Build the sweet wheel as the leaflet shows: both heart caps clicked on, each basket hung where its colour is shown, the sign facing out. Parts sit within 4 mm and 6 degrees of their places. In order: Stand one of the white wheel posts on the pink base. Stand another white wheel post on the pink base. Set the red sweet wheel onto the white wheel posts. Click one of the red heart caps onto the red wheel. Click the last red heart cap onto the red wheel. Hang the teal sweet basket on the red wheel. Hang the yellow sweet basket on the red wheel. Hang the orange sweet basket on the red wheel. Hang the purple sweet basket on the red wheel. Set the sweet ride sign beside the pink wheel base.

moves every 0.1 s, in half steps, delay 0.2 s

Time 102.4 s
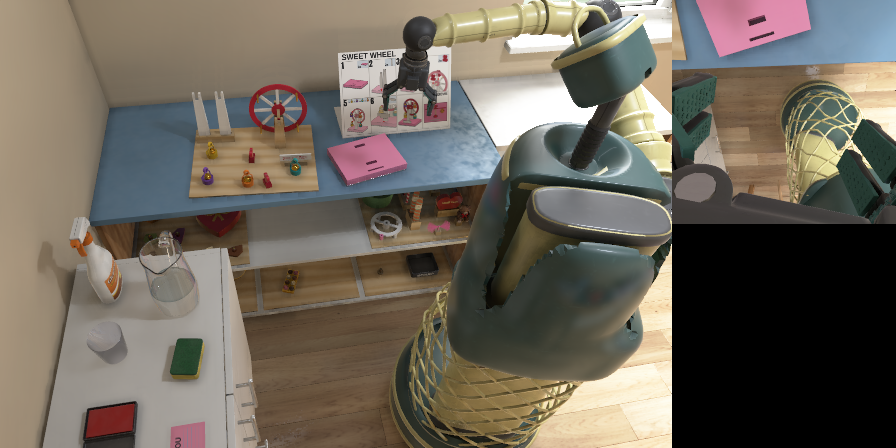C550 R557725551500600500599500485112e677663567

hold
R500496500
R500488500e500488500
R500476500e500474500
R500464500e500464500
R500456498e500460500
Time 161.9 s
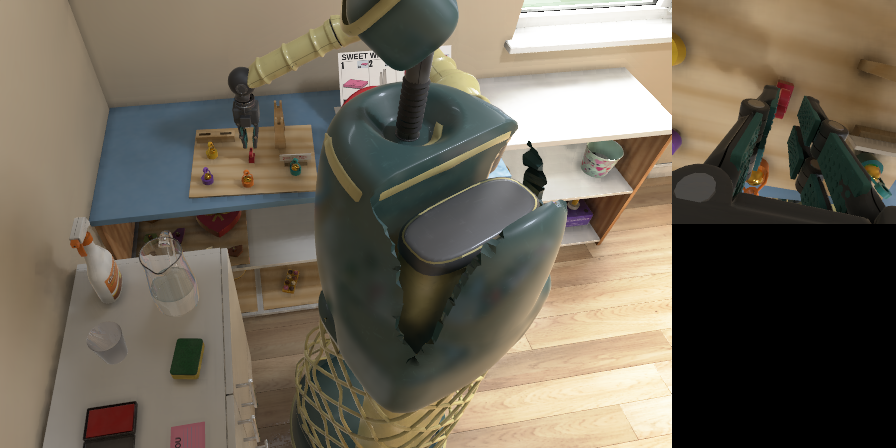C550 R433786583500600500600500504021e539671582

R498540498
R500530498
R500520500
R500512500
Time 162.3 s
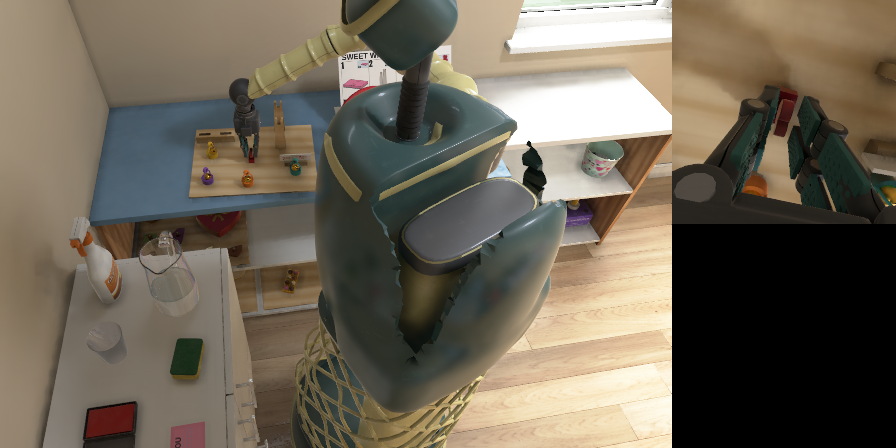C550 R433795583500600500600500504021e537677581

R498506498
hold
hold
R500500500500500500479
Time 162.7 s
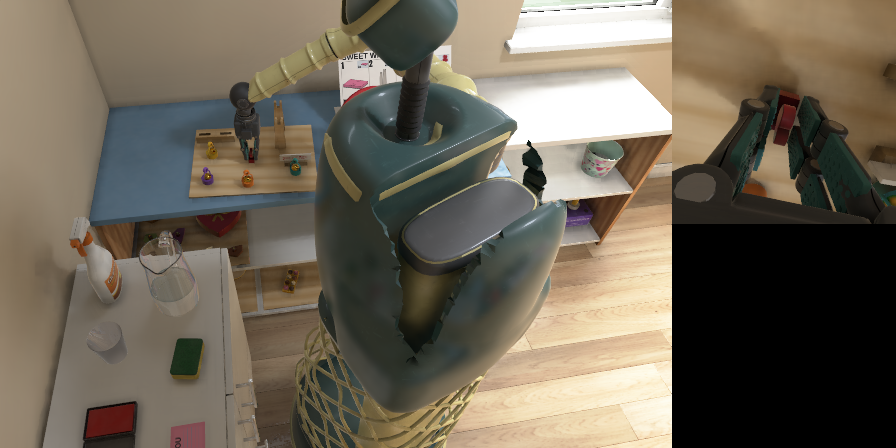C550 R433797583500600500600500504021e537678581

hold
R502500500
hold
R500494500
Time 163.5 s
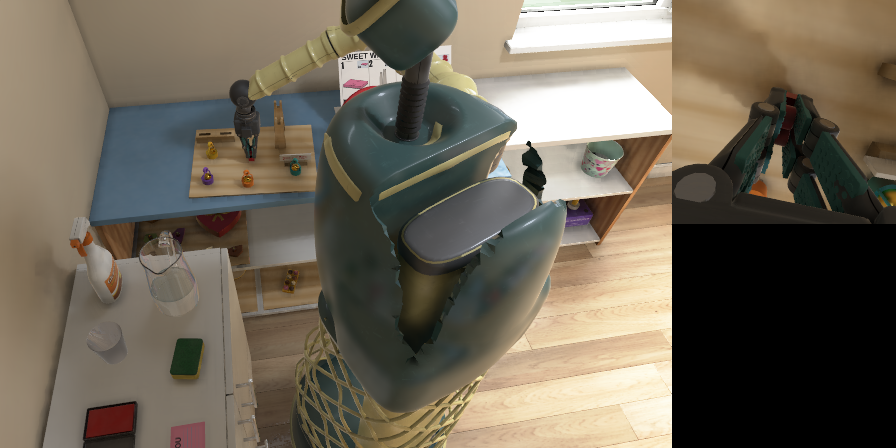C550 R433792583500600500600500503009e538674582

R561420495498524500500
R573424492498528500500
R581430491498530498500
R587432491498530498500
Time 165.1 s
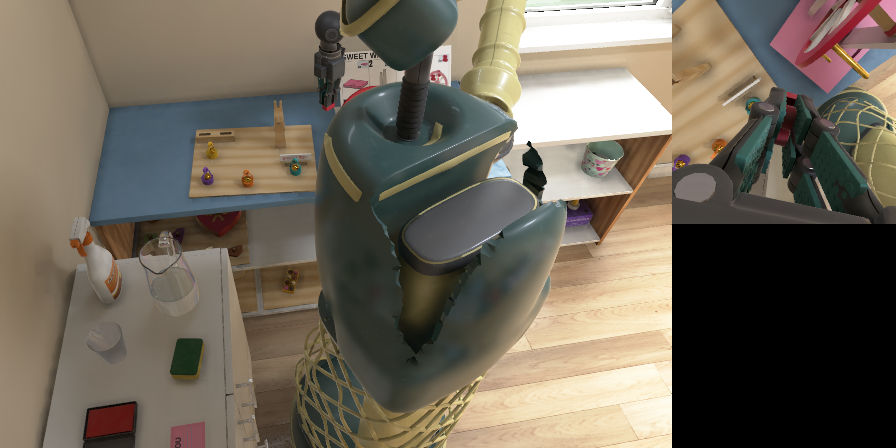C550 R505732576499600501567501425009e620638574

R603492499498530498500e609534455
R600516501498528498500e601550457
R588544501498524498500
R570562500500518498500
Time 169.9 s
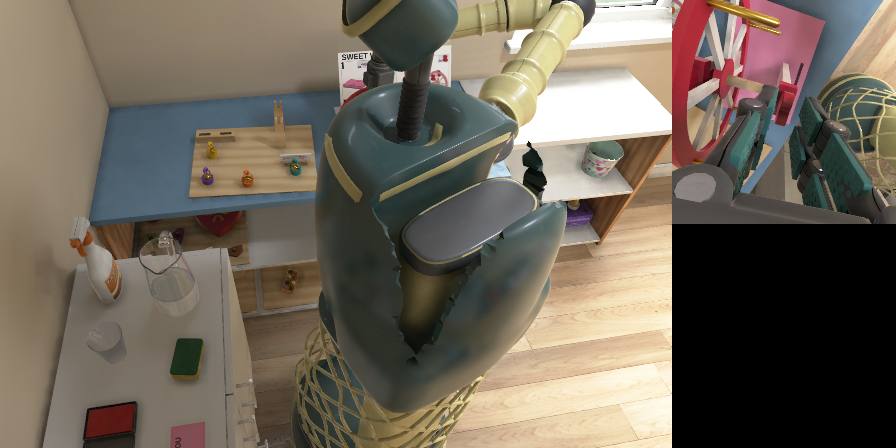C550 R537739575501600499540499409024e652651561

R417472467507476487500
R407496464510472485500
R405520466510470485500e354456553
R409538470509470487504e350476546
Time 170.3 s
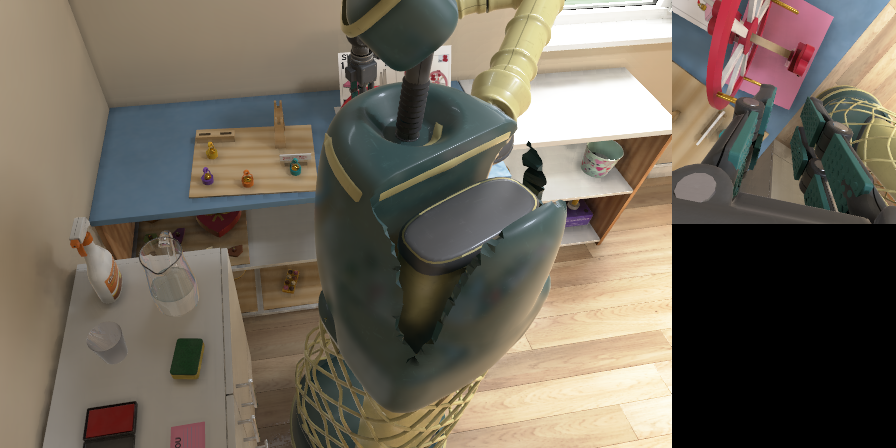C550 R520733569510599506556499417027e628637571

R415552471511470487500e351486538
R417556471513470489500
R417558471513470491500
R418562473515470492504
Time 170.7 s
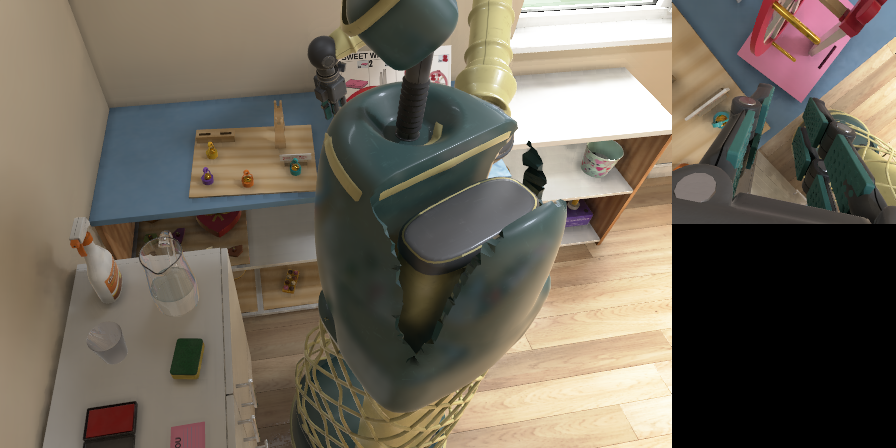C550 R501743562518597518573499432031e594633579

R422566476515470492500
R422566476515470492500e363530501
R424568478517470494500
R427572482517472496500
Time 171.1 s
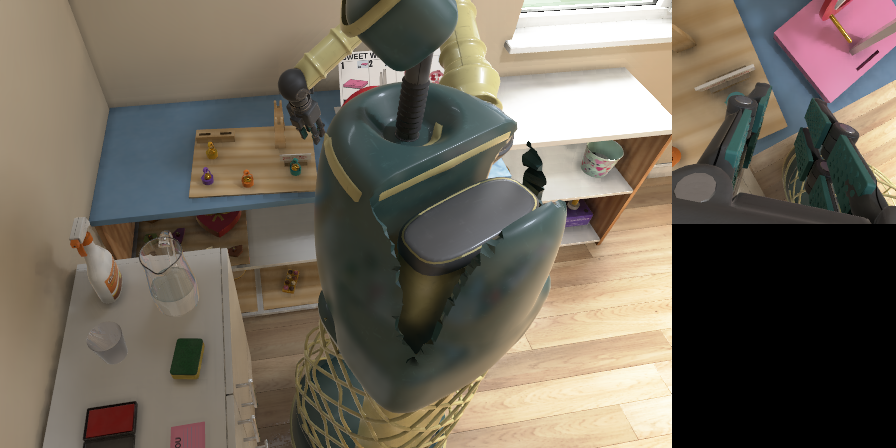C550 R483758556520592533587499451035e562637581

R441572492515476496500
R456570501512478497500
R477560510508486499500
R493544513504492500500e486534502
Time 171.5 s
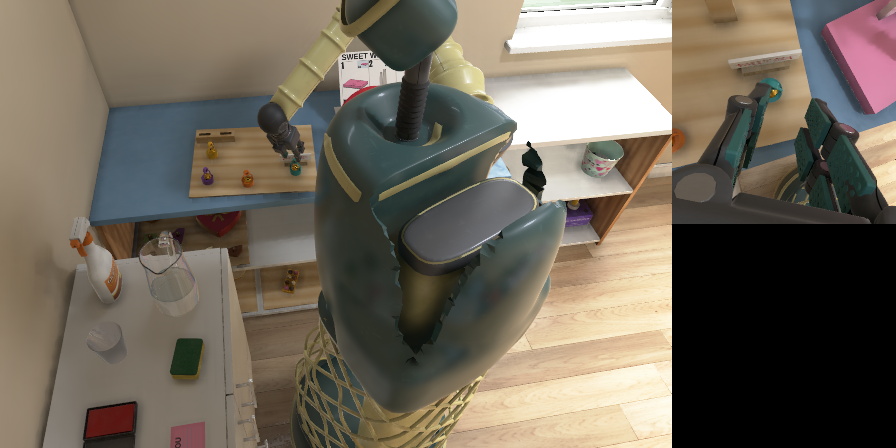C550 R470773554516587546595499468035e538645578

R501524512
R503512508
hold
hold
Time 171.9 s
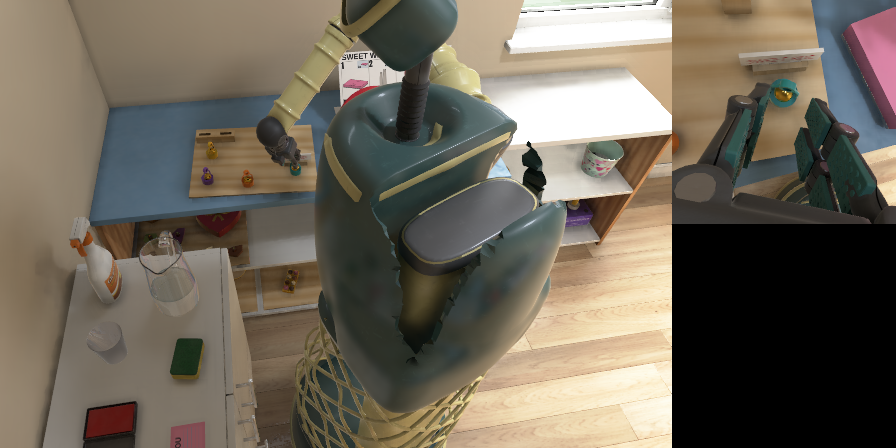C550 R469780556515587548596500471035e536650578

hold
hold
hold
hold
R502500500
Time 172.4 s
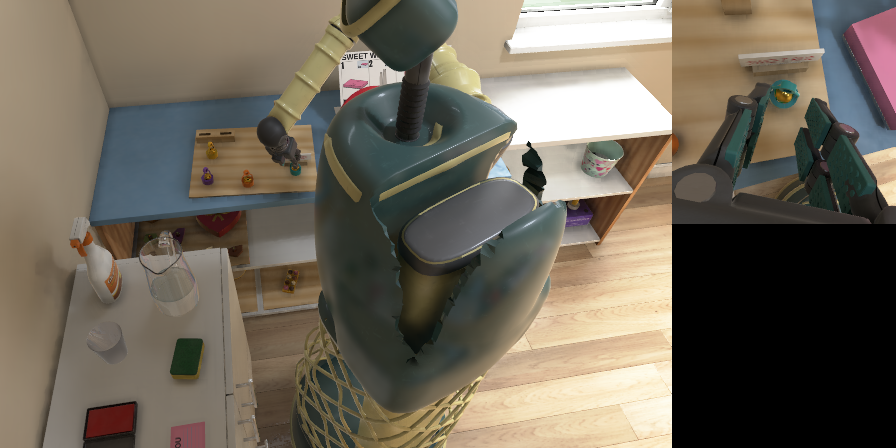C550 R469780556514587548596500471035e536650578

hold
hold
hold
R501514508
R504530517500500500497
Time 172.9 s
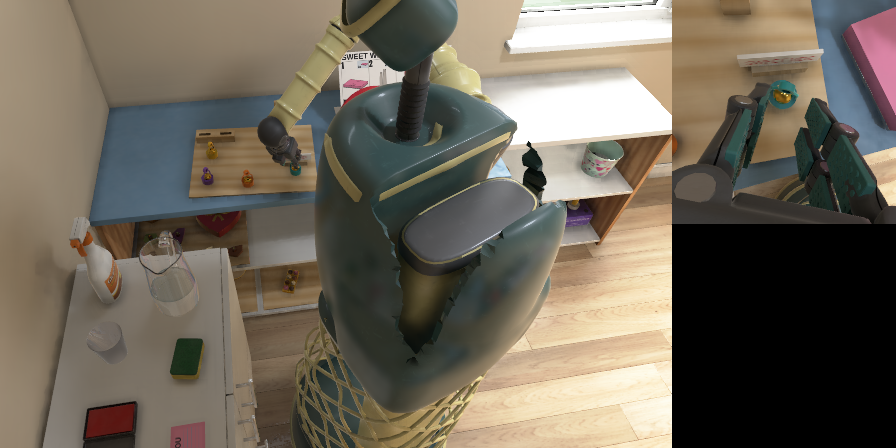C550 R469780556514587548596500471035e536650578

R506538519
R506536517
R502528514
R501520510
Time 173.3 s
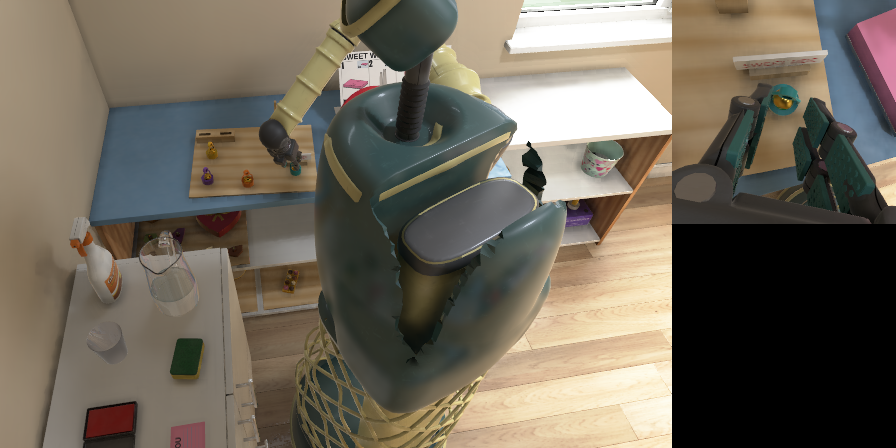C550 R470787559515587548596500471032e536655579

R501514506
R504508504
hold
hold
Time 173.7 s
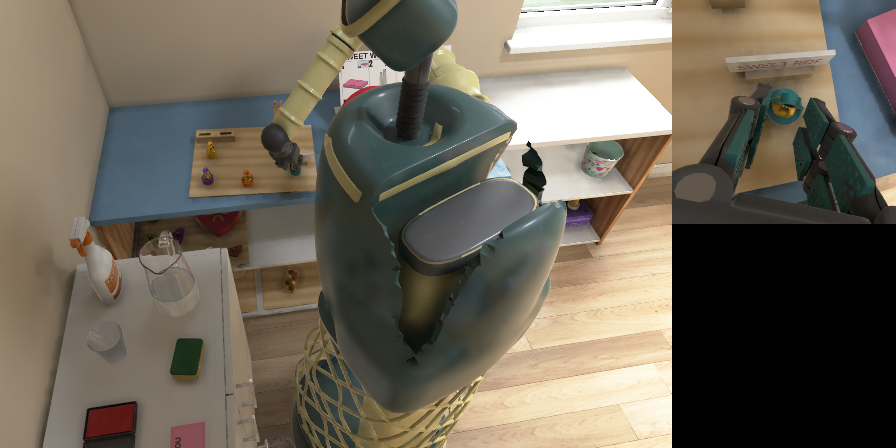C550 R470791562515587548596500471032e536657580

R498498498500500500469
hold
R500500500
hold
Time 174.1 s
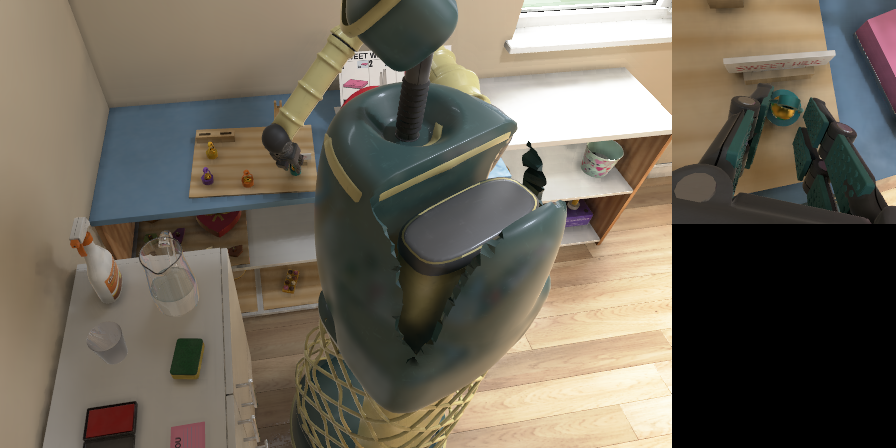C550 R471791562514587548596500471025e536657580

R500496500
R504478498
R511458493e522472502
R536450480
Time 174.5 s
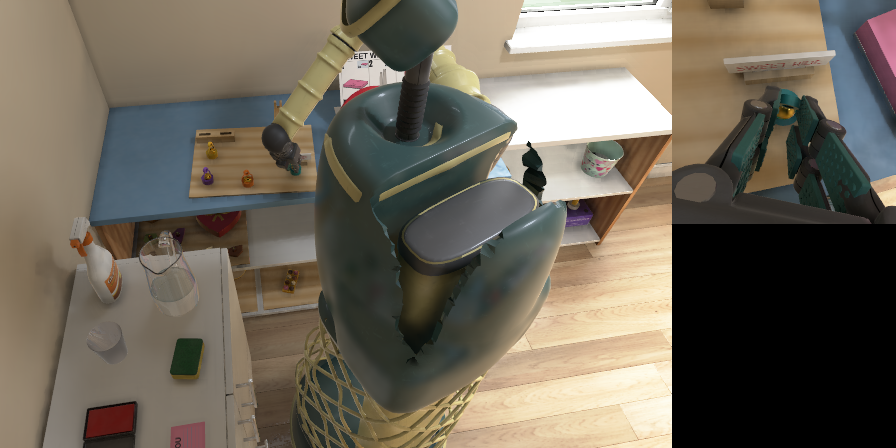C550 R471790562514587548596500471018e537655580

R562456468
R581470460
R591482458e553486510
R598492466
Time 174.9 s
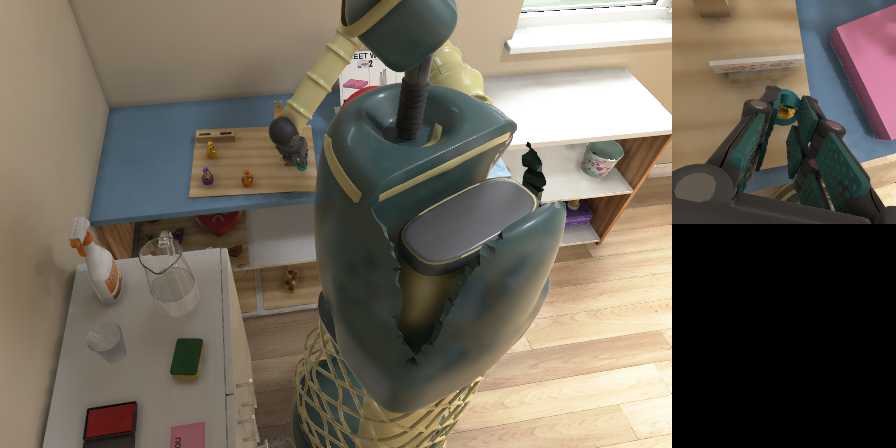C550 R481780557514587548596501471018e546648581

R605496479
R607498493
R608500504e597494511
R605502515e608498508
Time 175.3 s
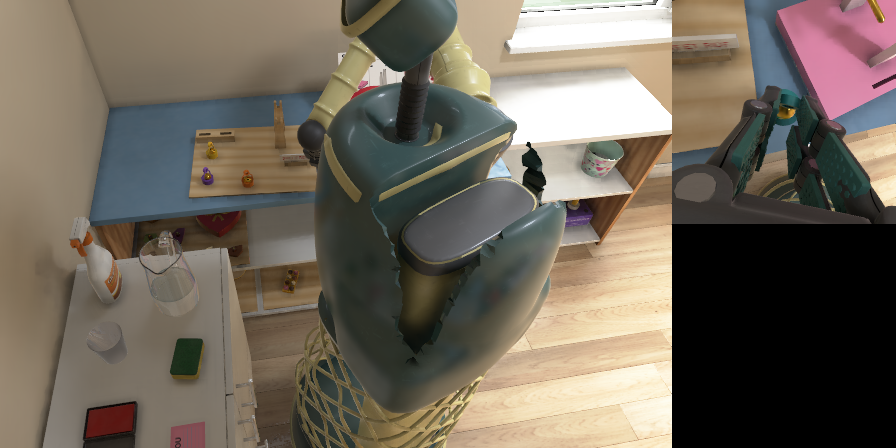C550 R503778551514587548596501471018e562646583

R604502523
R601502531
R601502535e620486487
R598500541e627490478
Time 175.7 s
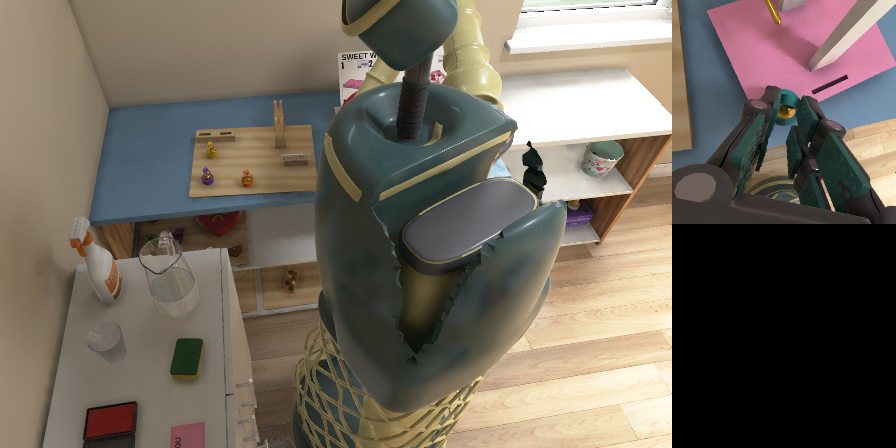C550 R526779555514587548596501471018e587644583

R598500547e628488470
R593498554e623482463
R586496560e617482456
R577494569e606484453
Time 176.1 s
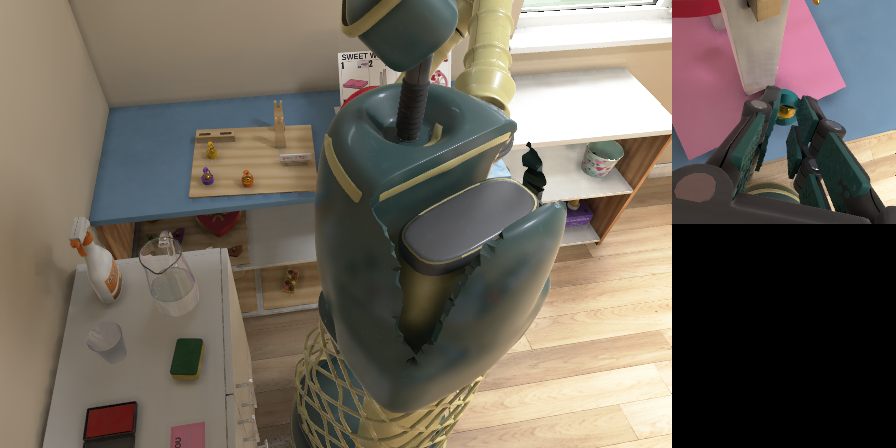C550 R548779565514587548596501471018e616641577

R568490580500500498500e588478453
R555484588500498498500e565470459
R541480587500494498500
R533476566502486498500
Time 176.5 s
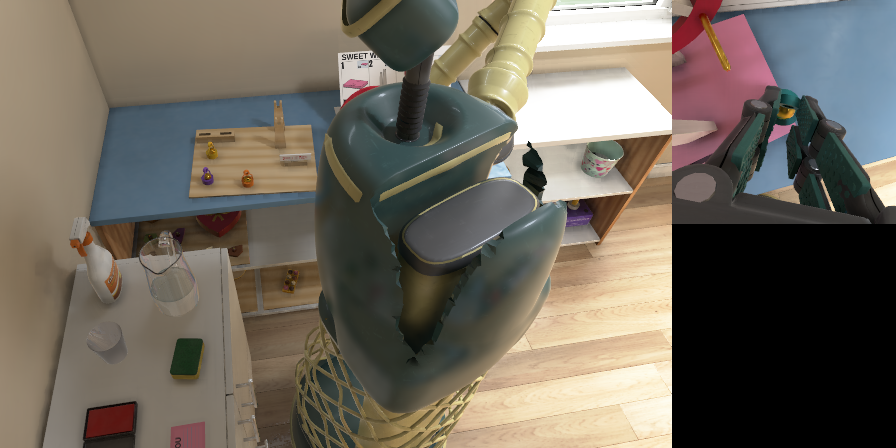C550 R565778581514587547596500472018e637636566

R532472542502478500500
R535472510502472500500e554470451
R532478481502468498500e551472453
R518486464500464498500e536474462
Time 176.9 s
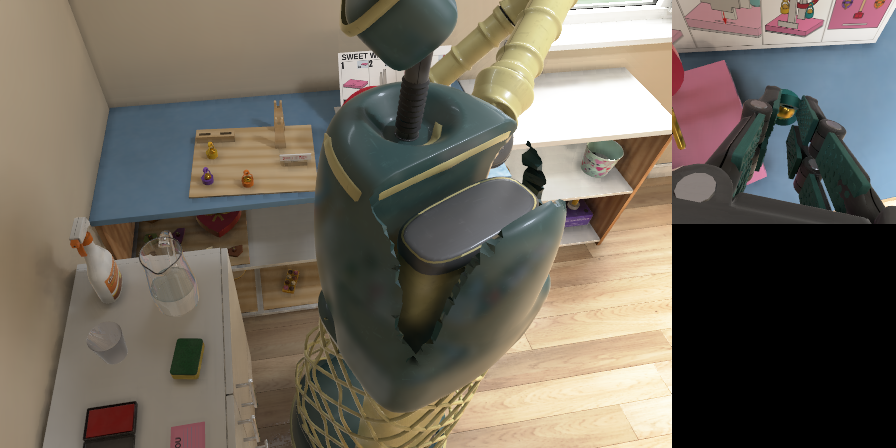C550 R573773594507587549599501485018e647629557

R501492458500464498500
R479502455500464498500
R454512457500464500500
R435520465500466500500e489530525
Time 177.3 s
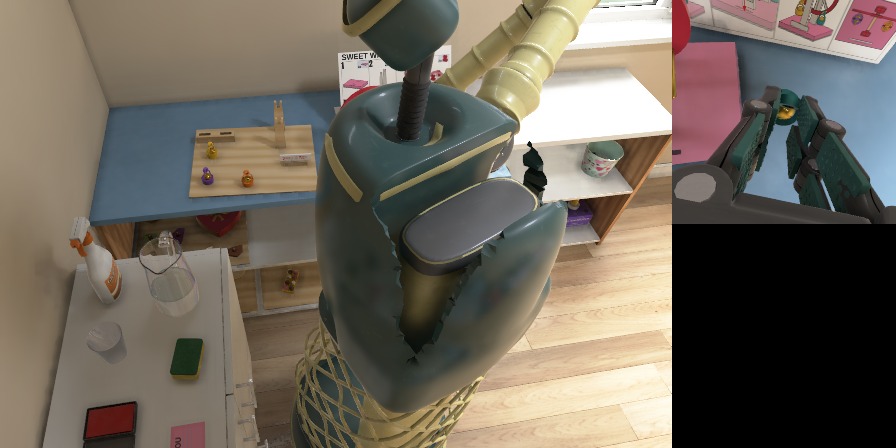C550 R575770586494586550599500512018e652625552

R423522472500470500500e474540537
R429520482500478502500e468532537
R445514492500484502500e471522529
R468506499e484510516
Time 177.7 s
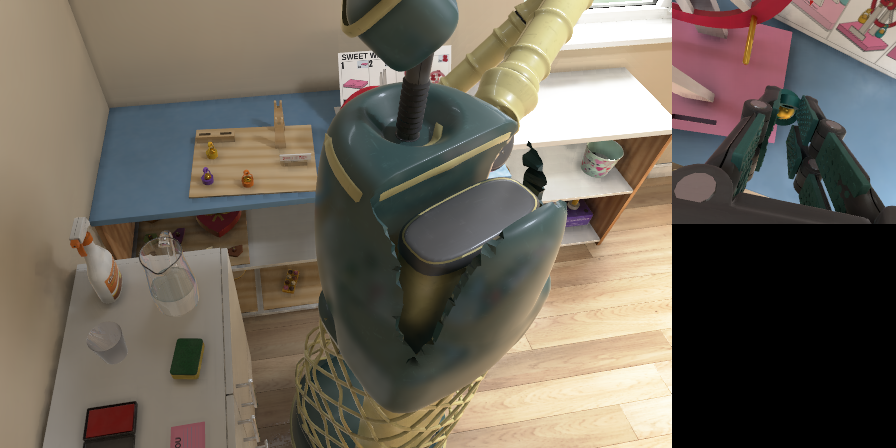C550 R561774579483586548594499535018e646632559

R486500502e493500507
hold
R498500500500498500500
hold
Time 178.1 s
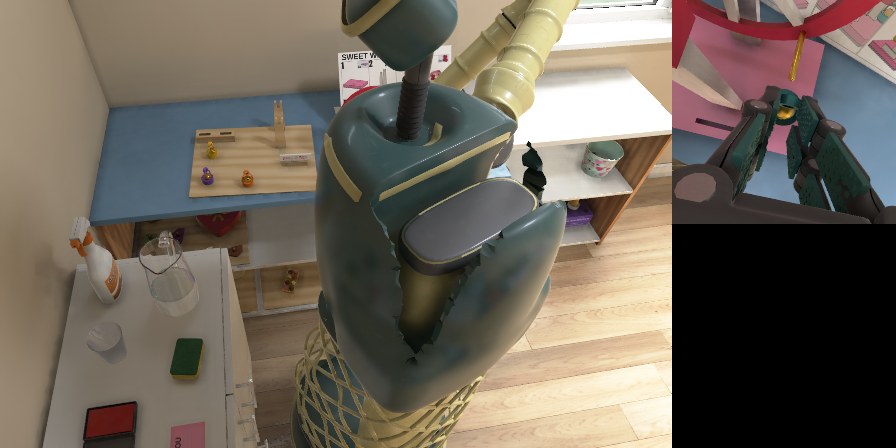C550 R555776579480586547592500540018e643633561

hold
R496498504498500502500
R493496509
R493498513
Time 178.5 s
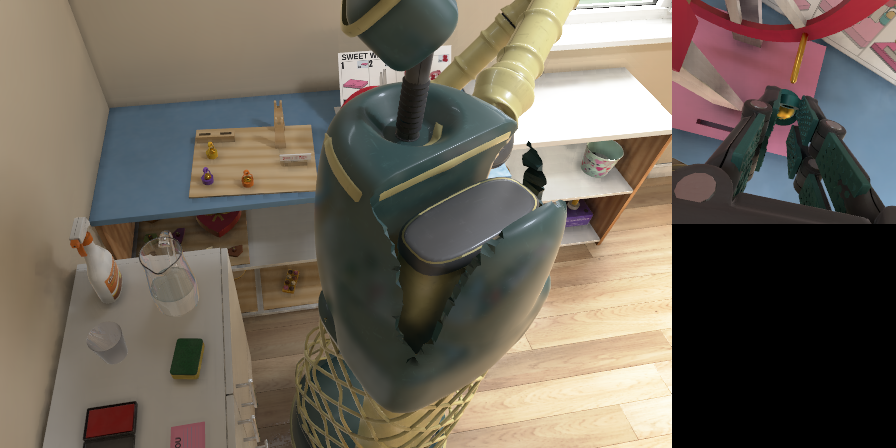C550 R555776579479586546591500541018e643633562

R492500515
R492498519e496500504
R492498521e496500504
R490500521e487498507
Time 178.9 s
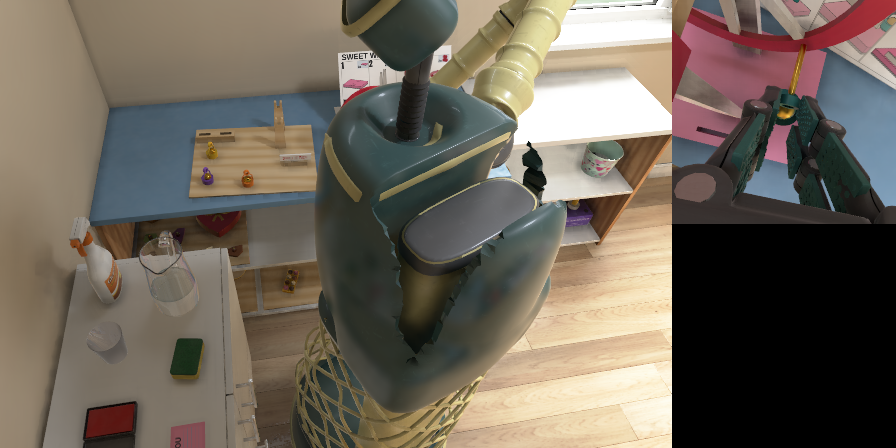C550 R553776582479587545591501541018e641632562

R490500519e487496507
R492500515e494498503
R495500510e494500503
R495500506e494500503
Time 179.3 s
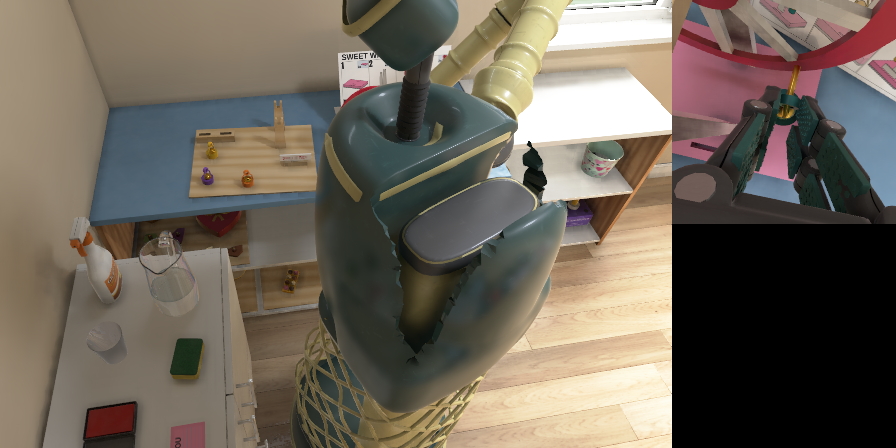C550 R551776587479587545591501541018e638632564

Re498500502
R498500502
hold
hold
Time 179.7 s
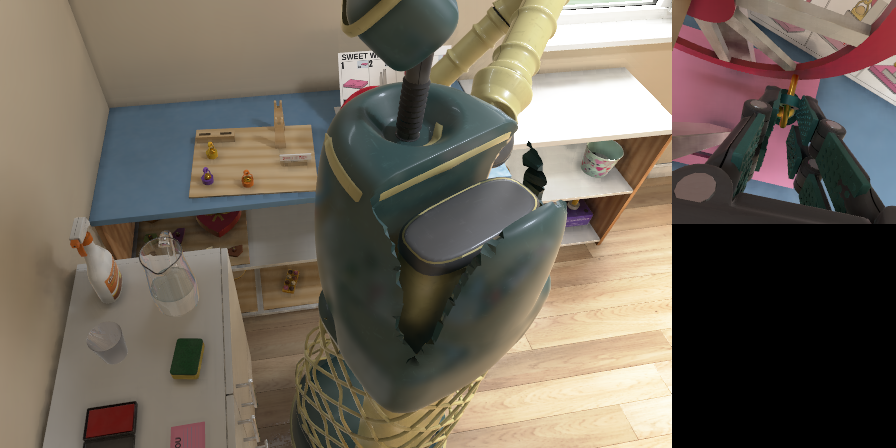C550 R551776588479587545591501541018e637632564

hold
R500498498500500500516
hold
hold
hold
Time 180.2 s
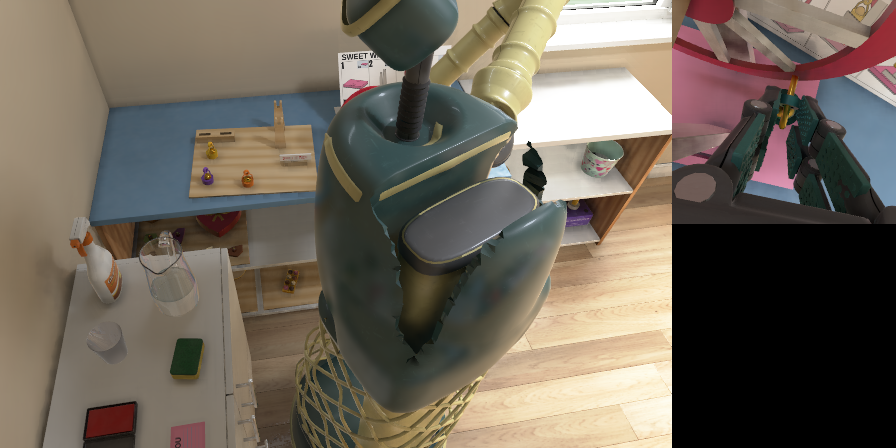C550 R551776588479587545591501541023e638632564

R503488494
R508468483
R517452476500492500500e509442469
R522444478500480500500e494412459
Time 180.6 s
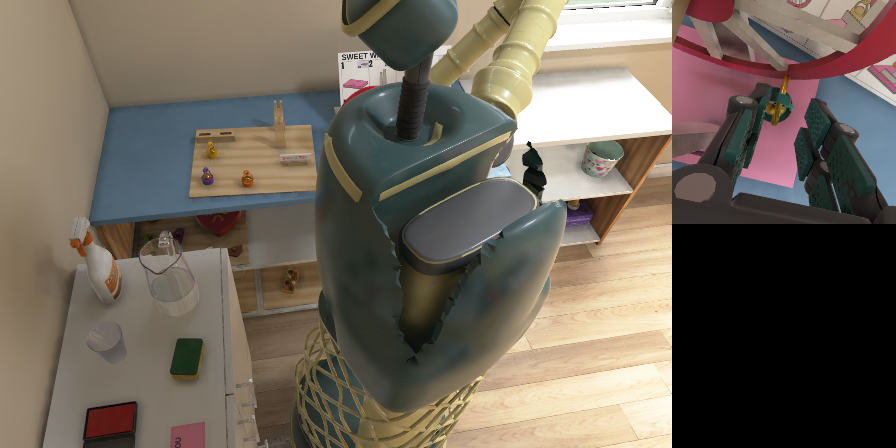C550 R551774587479587545591501541034e639629562

R528440485500474500500e479392451
R531434489500468500500e480388440
R531428489500464498500e494396429
R523418490500464498500
